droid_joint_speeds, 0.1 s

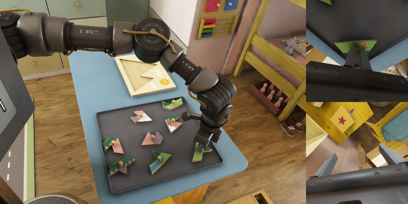R joints -13 136 20 112 -71 41 133, 416 -457 382, 0 0 -100, 0 100 0, 110. L joints 92 13 -125 52 -63 22 105, 672 246 48, 0 0 -100, 49 87 0, 12. Torso joints 734. Base. Camera 493 -246 731, -2 72 -70, 99 9 6

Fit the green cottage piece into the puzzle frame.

[0.00, 0.01, 0.01, 0.01, 0.00, 0.00, 0.02, 0.00, 0.23, 0.28, 0.17, 0.47, -0.17, -0.15, 0.12, 1.00, 0.000, 0.000, 0.000, 0.00]
